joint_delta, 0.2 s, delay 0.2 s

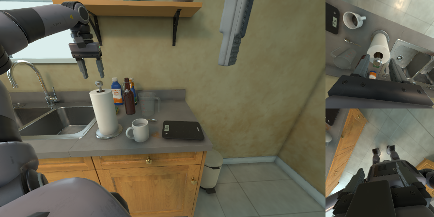R joints 161 -9 -112 56 -15 108 -117, 276 48 1323, 0 0 -100, 0 -100 0, 94. L joints -2 127 4 58 -62 103 -152, 330 637 1232, 9 11 -99, -80 60 -1, 55. Torso joints 368. Camera 128 61 1324, 68 60 -43, 66 -75 0

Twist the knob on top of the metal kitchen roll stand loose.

R499500500499500501500500 L490498501493497488503500
